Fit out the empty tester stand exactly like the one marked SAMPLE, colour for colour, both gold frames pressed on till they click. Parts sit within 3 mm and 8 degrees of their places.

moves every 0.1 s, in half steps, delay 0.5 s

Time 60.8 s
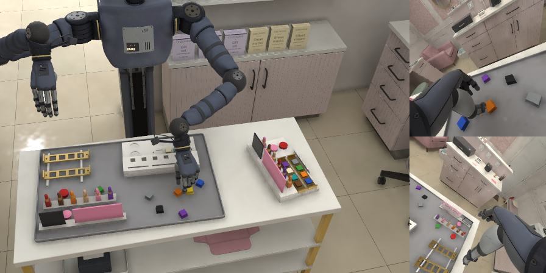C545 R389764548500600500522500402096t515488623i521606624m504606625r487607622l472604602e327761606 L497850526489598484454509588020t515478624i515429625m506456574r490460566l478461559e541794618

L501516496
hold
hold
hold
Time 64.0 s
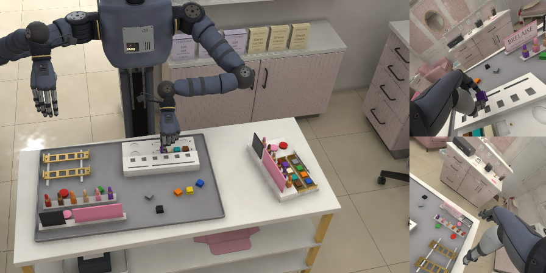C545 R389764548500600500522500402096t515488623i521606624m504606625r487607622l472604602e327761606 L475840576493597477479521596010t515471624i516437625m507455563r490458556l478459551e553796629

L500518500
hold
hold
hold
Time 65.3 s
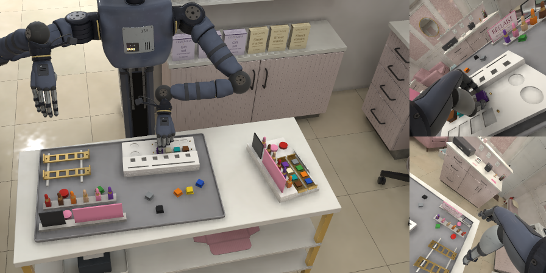C545 R389764548500600500522500402096t515488623i521606624m504606625r487607622l472604602e327761606 L472856584495597476485523596010t516471624i516437625m507455563r490457555l478458550e551805633

hold
hold
L500500500
Lt500491498i501510497
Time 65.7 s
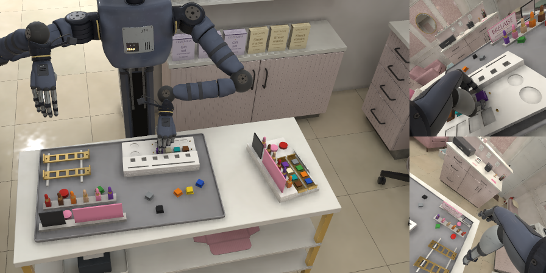C545 R390764548500600500522500402096t515488623i521606624m504606625r487607622l472604602e327761606 L472856585487597478484520597010t516471624i515437625m507455563r490457555l478458550e555804636

Lt500497499i500503499
L500500502t500501500i500499500
Lt500502500i500498500
L499498504t500503500i500497500
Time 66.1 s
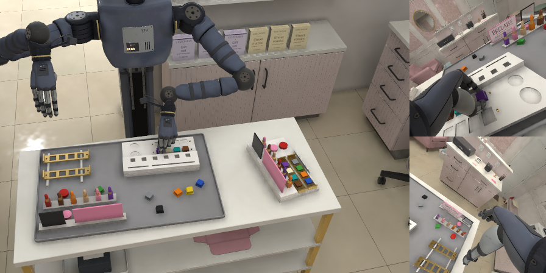C545 R389764548500600500522500402096t515488623i521606624m504606625r487607622l472604602e327761606 L473857585484596478485519597010t516471624i515437625m507455563r490457555l478458550e555803636

L499490504t500505500i500497500
L502482502t500507501i500492500m500502503r500502504l501502504
L509472494501504496500m500502507r500501503l500501503
L518466481504510493500t499503500m500502507r500502506l501502505
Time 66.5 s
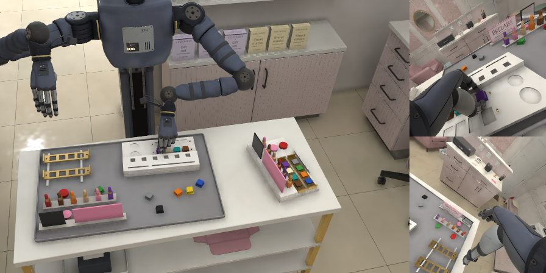C545 R389764548500600500522500402096t515488623i521606624m504606625r487607622l472604602e327761606 L473857585484596478485520597012t516472624i515435626m507455563r490457555l478458550e555803636

L534468464505516487500i500499500m499500506l500501503
L551476449504522482500m499499504e531434496
L561484441504526480500m500499503r500500502l500500502
L564488438504526478500r500500502
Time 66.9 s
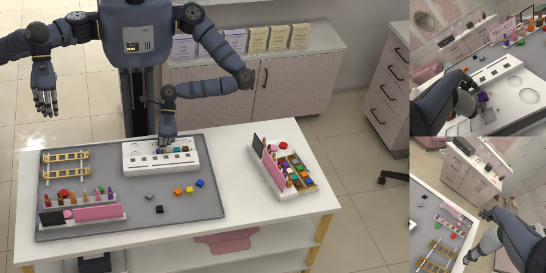C545 R389764548500600500522500402096t515488623i521606624m504606625r487607622l472604602e327761606 L473853585485597479486519597022t516479625i515428626m507457567r490458558l478460553e556802636

L564494438504526478500r500500502l501500502
L564498438504528478500r500500502l501500502
L564500438504528478500r500500502
L562504437504526478500e499456485
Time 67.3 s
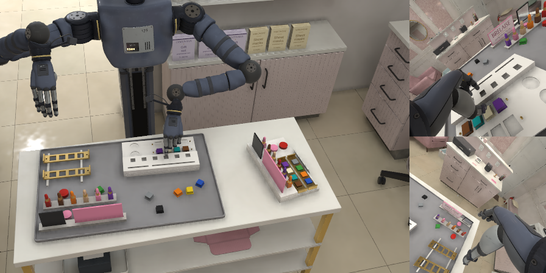C545 R389764548500600500522500402096t515488623i521606624m504606625r487607622l472604602e327761606 L483848575494598483503517598023t515480624i515426626m506457573r490460563l478461557e562789635

L562510439504526478500
L559514443504526480500
L551524451504522482500
L538530463503518484500
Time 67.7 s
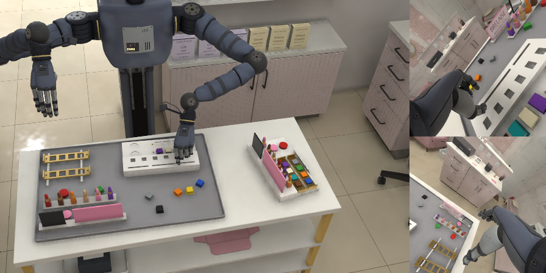C545 R389764548500600500522500402096t515488623i521606624m504606625r487607622l472604602e327761606 L498847562507599487525511596023t515480624i515427626m507457574r490460565l479461559e565779635

L523530480
L508526493501504496500
L502516500
hold
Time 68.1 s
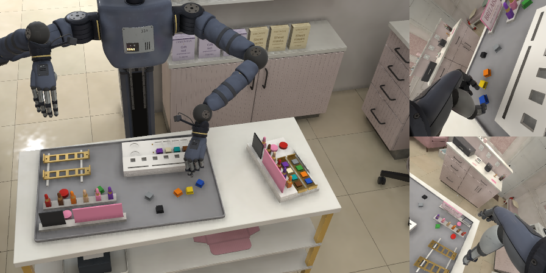C545 R389764548500600500522500402096t515488623i521606624m504606625r487607622l472604602e327761606 L511851549519597488543503590023t515480624i515427626m507457574r490460566l479461559e563773631

hold
hold
L498512500500500502500t500496501i500506500
L498524500
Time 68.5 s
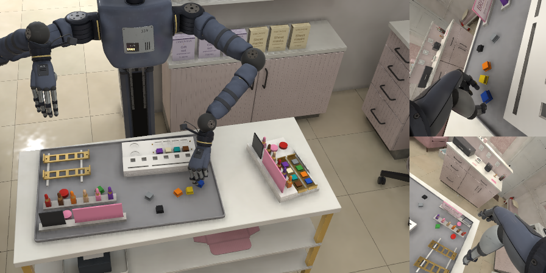C545 R389764548500600500522500402096t515488623i521606624m504606625r487607622l472604602e327761606 L514856547523597488548499588023t515480624i515427626m507457574r490460566l479461559e561774629

L500522500t500495500i500506500
L500510500t500494500i500506500
L500504500t500494500i500506500
Lt500495500i500507500
Lt500498499i500503499
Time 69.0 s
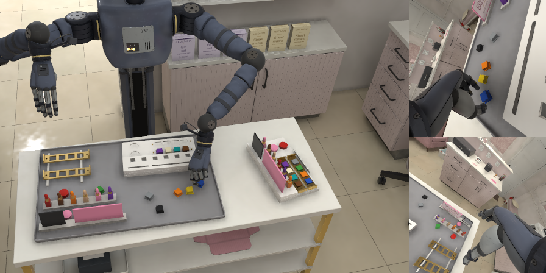C545 R389764548500600500522500402096t515488623i521606624m504606625r487607622l472604602e327761606 L513858547522597488548500588020t515478625i515430626m507457574r490460566l479461559e561776629

L500498500t500494498i501507498m500500499r500500499
L500494500t501488497i502512496m500500497r500500497l500500497
L500484500t501486496i502513496e502482498
L499472506500498500500m500500497r500500497l501500497
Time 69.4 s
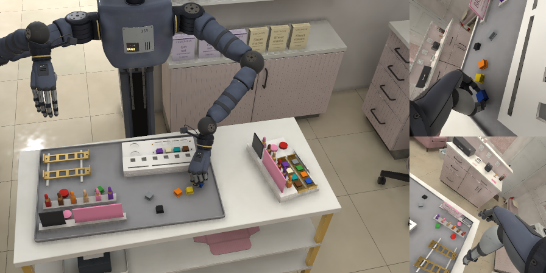C545 R389764548500600500522500402096t515488623i521606624m504606625r487607622l472604602e327761606 L513860547522597488548500588011t515472625i515436626m507457574r490460566l479461559e561777629

L495462513498494500500t501486496i502514496m500500497r500500497l501499498
L489454534498486498500m500500497l501499498
L482450558497478495500m500500497r500500497l500500498
L474458576495472495500m500500497l500500498
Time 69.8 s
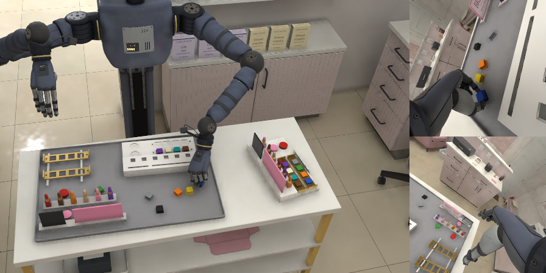C545 R389764548500600500522500402096t515488623i521606624m504606625r487607622l472604602e327761606 L513859547522597488548500588010t515472624i515437626m507456572r490460564l479461558e561776629

L469470588493468494500m500500497r500499497l500500498
L468480593493466494500e501512504
L466488593495466495500m500500497r500499498l500499498e491516492
L466496595495468495500e483526484
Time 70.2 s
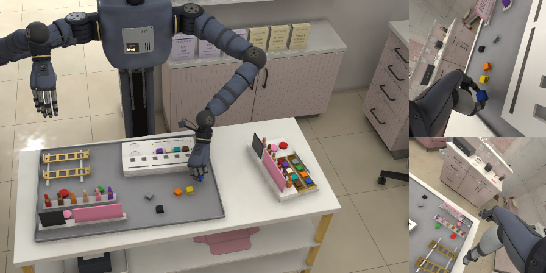C545 R389764548500600500522500402096t515488623i521606624m504606625r487607622l472604602e327761605 L512851552524596488542501591010t515471624i515437626m507456568r490460561l479460555e564773632

L466502595495468495500e472536476
L468510593495466495500m500499499r499499499l500499499e462544468
L469520590495468495500e452556465
L475534572495474495500e455558472
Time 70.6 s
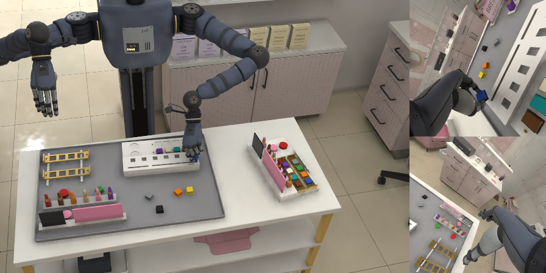C545 R389764548500600500522500402096t515488623i521606624m504606625r487607622l472604602e327761606 L506844571530595489519505598010t515471624i515438626m507456565r490459558l479460552e565776634

L482542549497480495500e459556483
L490540527e473538492
L498530512500496498500
L500516502
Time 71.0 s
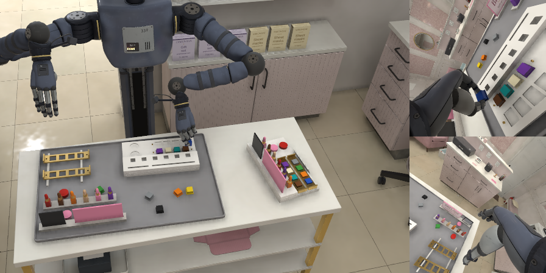C545 R389764548500600500522500402096t515488623i521606624m504606625r487607622l472604602e327761606 L499845590535594493496510599010t515471624i515438626m507456563r490458556l478458551e559785629

hold
hold
hold
L500508500500498498500
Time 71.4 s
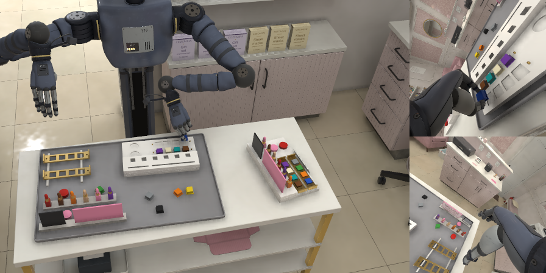C545 R389764548500600500522500402096t515488623i521606624m504606625r487607622l472604602e327761606 L496853600538592495484512598010t515471624i515438626m507455563r490458556l478458551e553793627

L500514500501496496500
L498512502501496496500
L495504503502498500500
L500502500505500507500
L504504499509502514500
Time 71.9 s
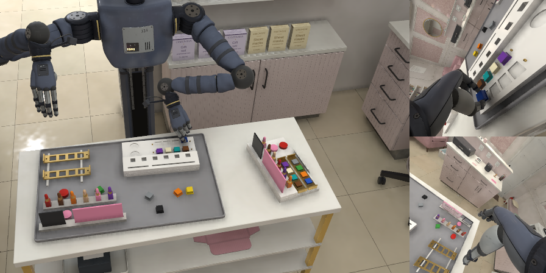C545 R389764548500600500522500402096t515488623i521606624m504606625r487607622l472604602e327761606 L496854600538592495484512598010t515471624i515438626m507455563r490458556l478458551e552794627

L507504497513502517500
L507504497513500517500
hold
L500500500501500504500
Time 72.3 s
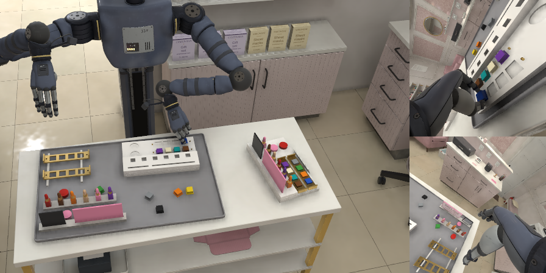C545 R389764548500600500522500402096t515488623i521606624m504606625r487607622l472604602e327761606 L496856600539592497482511598010t515471624i515437626m507455563r490458556l478458551e552795627

hold
hold
hold
hold
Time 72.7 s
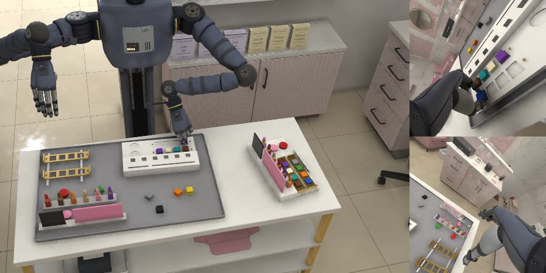C545 R390764548500600500522500402096t515488623i521606624m504606625r487607622l472604602e327761606 L496857599528596504482501598010t515471624i515437626m507455563r490458556l478458551e557793631

hold
L500502500
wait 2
Lt501493499i501507498
L500500502t500501500i500501500
Lt500501500i500498500
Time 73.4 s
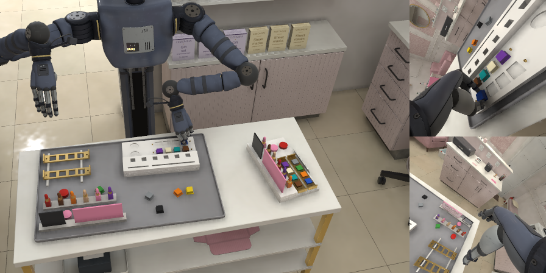C545 R389764548500600500522500402096t515488623i521606624m504606625r487607622l472604602e327761606 L496857599527596504482501598010t514471624i515437626m507455563r490458556l478458551e557793631

L500498500t500502500i500497500
L502490500t500503500i500497500
L500480498t500507500i500491500m500500502r500501502l500501501
L500470488500496502500m500503504r501503503l501502505
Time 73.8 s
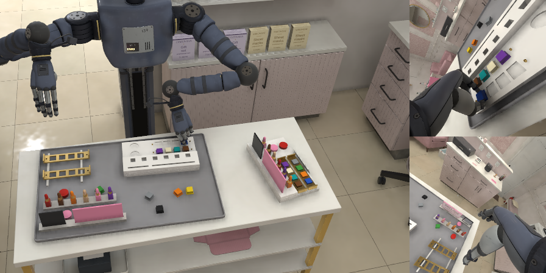C545 R389764548500600500522500402096t515488623i521606624m504606625r487607622l472604602e327761606 L496857599527596504482501598011t515472625i515437626m507455563r490458556l478458551e557793631

L500464469499492504500i500495499m500502508r500501506l500501504
L498466442497486505500t501501500m499501507r500501504l501502504e492478480
L497474418496482509500m499499506r500500503l501501504e485482476
L496484401496478511500m500499504r500500502l501501504e481490476
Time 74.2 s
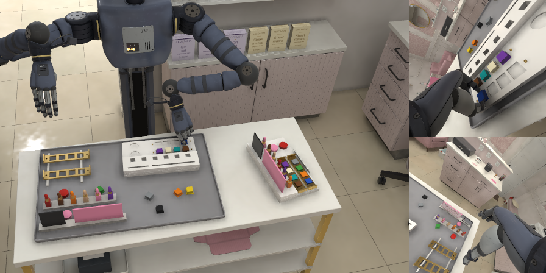C545 R389764548500600500522500402096t515488623i521606624m504606625r487607622l472604602e327761606 L496855600527596505482501598018t514476624i515432626m507455563r490458556l478458551e558792631

L497492397496478511500r500500502e473498474
L497498397494478511500r500500502e469498471
L497502397494476511500r500500502l500500501
L497504397494476511500r500500502
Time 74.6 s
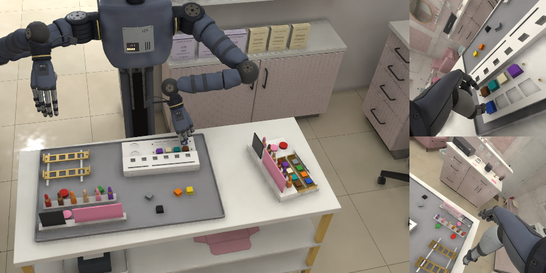C545 R389764548500600500522500402096t515488623i521606624m504606625r487607622l472604602e327761606 L496848588522597505472501596023t515480624i515427625m506457572r490460562l479461556e556788628

L497508399493478513500
L497512399491478512500e453506470
L498514403492478511500
L497520416494480509500
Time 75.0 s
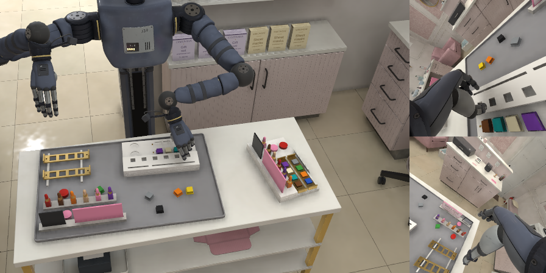C545 R389764548500600500522500402096t515488623i521606624m504606625r487607622l472604602e327761606 L495848566513599505456501590023t515479624i515426625m507457574r490460565l479461559e549788622

L497526434494484507500
L500528463
L501526486498496502500
L500516498
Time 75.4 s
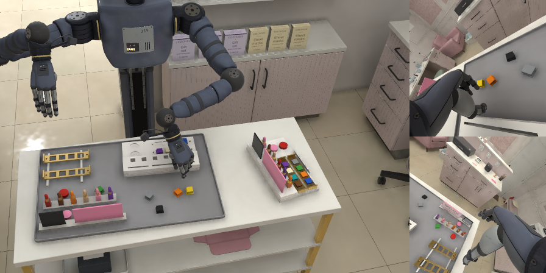C545 R389764548500600500522500402096t515488623i521606624m504606625r487607622l472604602e327761606 L493850544504600503441500581023t515479624i515426625m507457574r490460566l479461560e539790615

hold
hold
hold
L502514500498500500500t500495500i500504500
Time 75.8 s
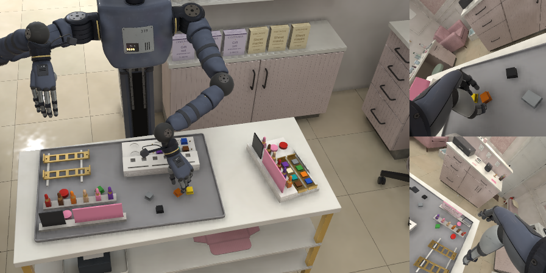C545 R389764548500600500522500402096t515488623i521606624m504606625r487607622l472604602e327761606 L493856535500600501435499576023t515479624i515426625m507457574r490460566l479461560e531793612

L502524500
L502522500t500495500i500504500
L502510500t500496500i500504500
L500504500t500496500i500504500
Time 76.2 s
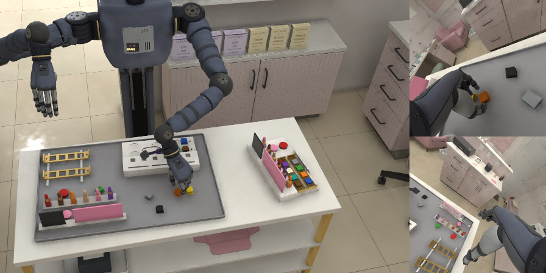C545 R389764548500600500522500402096t515488623i521606624m504606625r487607622l472604602e327761606 L493856534500600501435499576023t515479624i515426625m507457574r490460566l479461560e531793612

Lt500496500i500504500
Lt500496500i500504500
L500498500t500496500i500505500
L500492500t500497499i500503499
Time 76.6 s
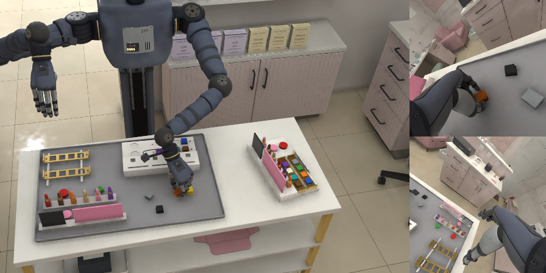C545 R389764548500600500522500402096t515488623i521606624m504606625r487607622l472604602e327761606 L493860534500600500435500576015t515474624i515431625m507457574r490460566l479461560e530795613

L500484502t500492498i501508498m500500498r500499498l500499498
L500470508498502500500t501487496i502512496m500500497r500500497l501500497e515482499
L498458518498504500500m500500497r500500497l501500497e524476501
L497450544498510498500t501487496i502513496m500500497r500500497l501499497
L493448572499518494500m500500497r500500497l501500498
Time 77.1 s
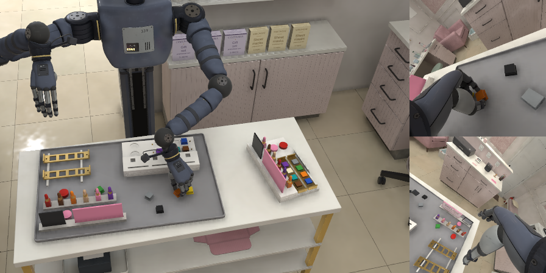C545 R389764548500600500522500402096t515488623i521606624m504606625r487607622l472604602e327761606 L493860534500600500435500576010t515471625i515435626m507457574r490460566l479461560e530795613

L493458593499524494500m500500497r500500497l500500498
L491472604499524494500m500500497r500500497l500500498e560486535
L489484610497524493500e552492535
L489490610498526491500m500500497r500499498l500499498e544496534
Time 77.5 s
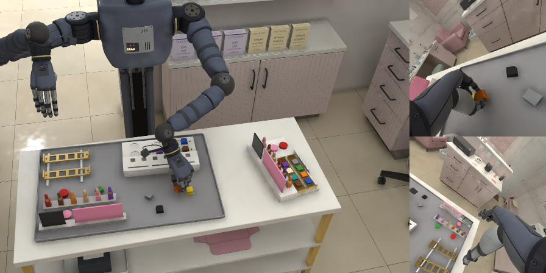C545 R389764548500600500522500402096t515488623i521606624m504606625r487607622l472604602e327761606 L493853537500600499437501578009t515469624i515435625m507456571r490460563l479461557e536791614

L489496610500526492500e538500532
L489500610500526492500m500500497r500499498l500499498e534504532
L491510611500526492500e526508530
L490518606499524494500e521512527
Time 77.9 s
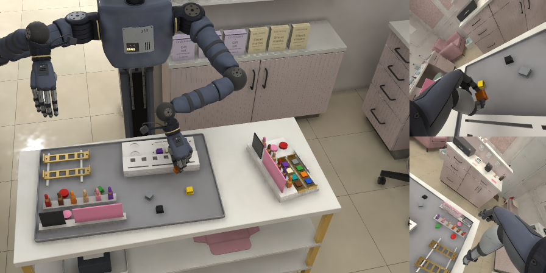C545 R390764548500600500522500402096t515488623i521606624m504606625r487607622l472604602e327761606 L491845557505600496451506587009t515469624i515436625m507456567r490460559l479460554e548788621

L491530590499520494500m499499499r499499499l500499499e515522524
L494542566499516496500e507522518
L497542536500510498500e501520513
L497532514502504498500
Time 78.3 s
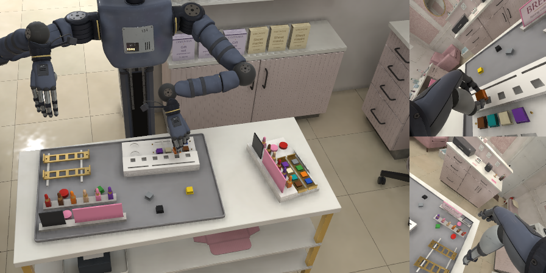C545 R389764548500600500522500402096t515488623i521606624m504606625r487607622l472604602e327761606 L489844581510599493469510594009t515469624i515436625m507456564r491459557l479459552e556789628

L500518502
hold
hold
hold
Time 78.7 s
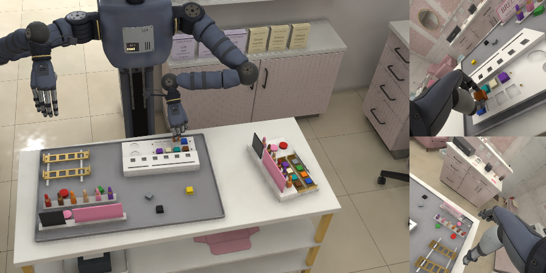C545 R389764548500600500522500402096t515488623i521606624m504606625r487607622l472604602e327761606 L488851598513599489483513598009t515469624i515436625m506455562r490458556l478458551e558793632

hold
hold
L500498500
hold
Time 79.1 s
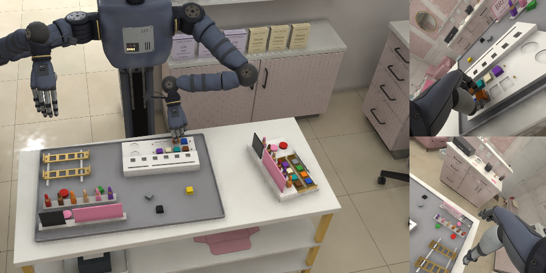C545 R389764548500600500522500402096t515488623i521606624m504606625r487607622l472604602e327761606 L488854598513599490484512598009t515469624i515436625m506455562r490458556l478458551e557795632

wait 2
L500508502498502500500
L500516502
L497512504
L495504503
L498502502505500507500
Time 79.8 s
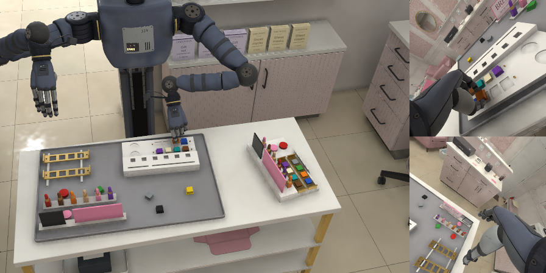C545 R389764548500600500522500402096t515488623i521606624m504606625r487607622l472604602e327761606 L488854598513599491484512598009t515469624i515436625m506455562r490458556l478458551e557795632

L502504498509500514500
L507506497512500519500
L507506495513502517500
L505502497508502510500
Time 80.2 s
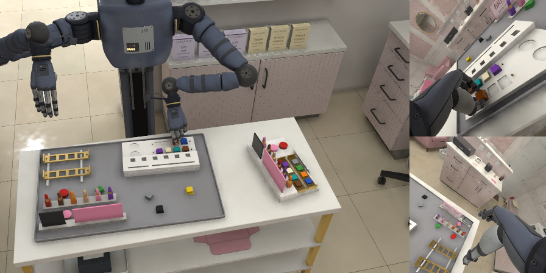C545 R389764548500600500522500402096t515488623i521606624m504606625r487607622l472604602e327761606 L487856599513599490484512598009t515469624i515436625m506455562r490458556l478458551e557796633

hold
hold
hold
hold
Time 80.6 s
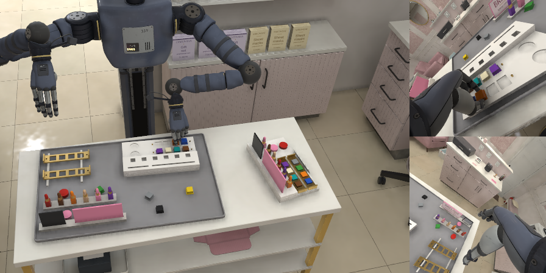C545 R390764548500600500522500402096t515488623i521606624m504606625r487607622l472604602e327761606 L488857599502600498484502599009t515469624i515435625m506455562r490458556l478458551e562794637

Rr500499500
Ri501500500m501500500r500480501l501492504
Ri502500500m502500500r501448487l503463506
Ri502500500r502438457l507439486
Rr502460447l506448460
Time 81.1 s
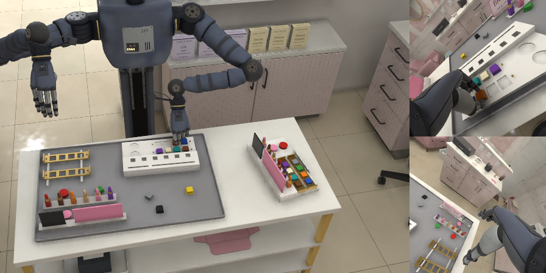C545 R389764548500600500522500402096t515488623i521606624m504606625r487607622l472604602e327761606 L488857598500600499484501599009t515469624i515435625m506455562r490458556l478458551e563793638

Rl504475456
Rr501499488
Rr500500498
Rt500504501i500493501m500496500r500500497l500501495 Lt501491498i501510498r500499500
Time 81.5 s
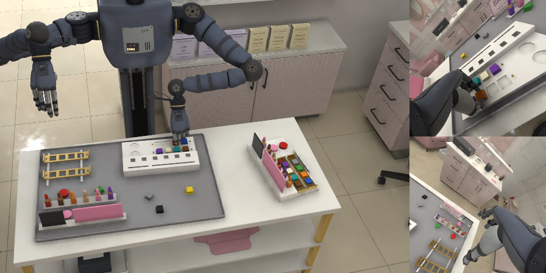C545 R389764548500600500522500402096t515488623i523605624m506606625r489552605l475563607e327761606 L488857598500600499484501599009t515469624i515435625m506455562r490458556l478458551e563793638

R501506496t500512501i500485501m500488500 Lt500497499i500503499
R504516493i501486501m500488500 L500498500t500501500i500499500r500501500
R505532485t500513500i501489500m500488500 Lt500502500i500498500r500501500
R506550481t500512500i500489500m500488500 L500498500t500503500i500497500
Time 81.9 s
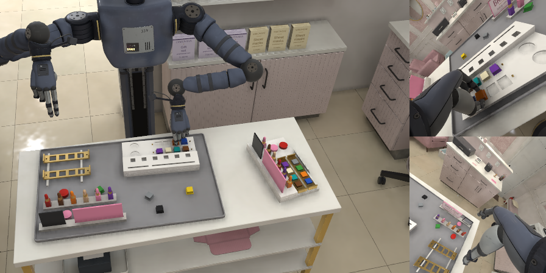C545 R389764548500600500522500402096t515488623i523606624m506606625r490540569l479538563e327761606 L488857598500600499484501599009t515469624i515435625m506455562r490458556l478458551e563793638

R505566477t500513500i500489500m500488500 L500490500t500504500i500496500
R508576473500498500500t500513500i500489500m501488500 L502480500t500506500i500496500m500501505r500501502l501502502
R508582471t500511500i500489500m501488500 L516472499m500501506r500501506l501502505e515474507
R508584473t500510500i500494500m500489500 L535466499m500499507r500501505l500501504e528462522
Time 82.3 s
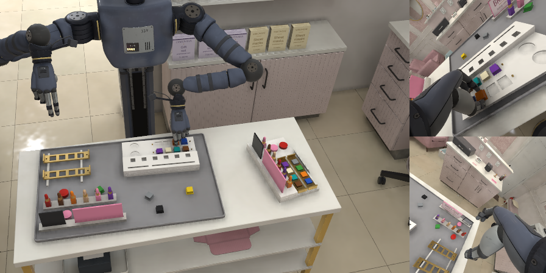C545 R390768546500600500522500402075t515501624i524589626m506593625r490540566l478539560e327762606 L488857598500600499484501599012t515471624i515433625m506455562r490459556l478458551e563793638

R510582473t500502500i500496500m500495500 L557458500m500500503l500501506e546452546
R510582473t500502500m500497500 L578450500t500501500m500500502r500499504e557444571
R510582473498498500500i500497500 L588448500500502500500m500500502r500500504l501501504e557440590
R509582475t500510498i499494498m500494498r500501498l501500498 L592448499m500500502e551442600
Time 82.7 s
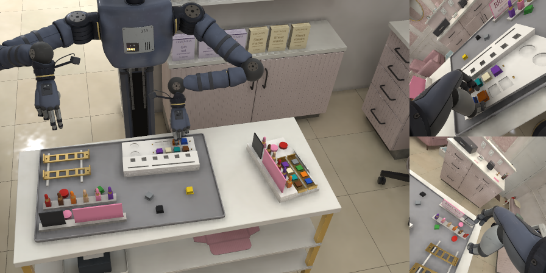C545 R391783540500600500523501403044t515517624i524575626m507577625r490540566l478539560e326767607 L489853598500600499484501599019t515477624i515429625m506456567r490460558l479460553e564790638

R507582475t500502500i500499500m500498500r500501500l501500500 L592450499m500500502r500500502e540446602
R508584473i500502500m500501500r500500501 L592452499m500500502
R508582471l500500501 L592452499502502500500m500500502
R508582473 L594452499m500500502
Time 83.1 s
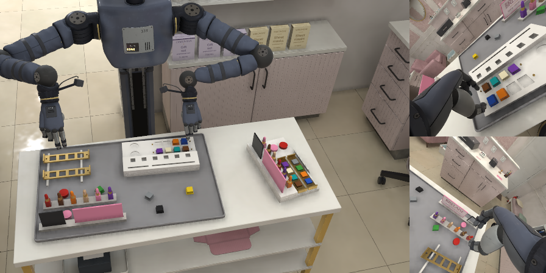C545 R393801534500600500524500403035t515521624i524570626m507571625r490540566l478539560e326773607 L504843598500600499485501599021t515478624i515428625m506456570r490460564l479461559e575779652

R508582473 L594452499500502500500
R507582475500498500500 L592454499
R507580475 L592456499
R507576477 L592456499500502500500
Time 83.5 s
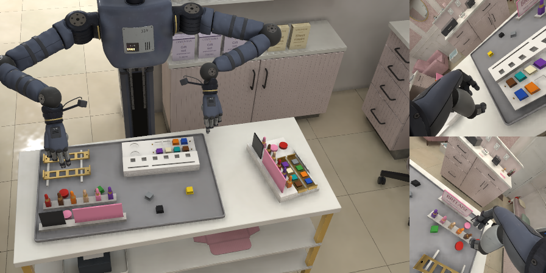C545 R395819528500600500524500403031t515524624i524570625m507570625r490540566l479539559e329779605 L524833598500600499486501599021t515478624i515428625m506456573r490460566l479461560e582769674

R506566483498500500500 L584462499
R503552486 L570472498
R502538492 L549486500
R500524498 L531496500
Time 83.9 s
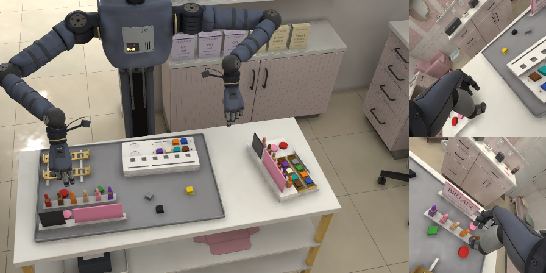C545 R397837523500600501525501403032t515523624i524570625m507570625r490540566l479539560e333785603 L544823598500600499487501599021t515478624i515428625m506457574r490460566l479461560e582765692

R500512500 L516502501
hold
L500500500
hold
